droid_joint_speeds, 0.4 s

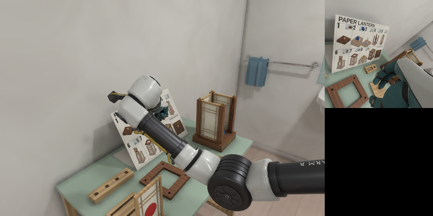R joints 55 3 67 -38 -101 53, 602 -367 327, 1 -10 -99, 34 -94 10, 22, tips 16 28 125, 24 65 125, 6 66 126, -10 40 66, -21 39 59. Torso joints 420. Base. Camera 256 205 714, 43 -80 -43, -89 -45 -4

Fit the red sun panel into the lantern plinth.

[0.01, 0.00, -0.02, 0.00, 0.01, 0.01, 0.77, 0.000, 0.000, 0.000, 0.000, 0.000, 0.000, 0.000, 0.000, 0.000, 0.000, 0.000, 0.000, 0.000, 0.000, 0.000, 0.000, -0.093, 0.073, 0.243]
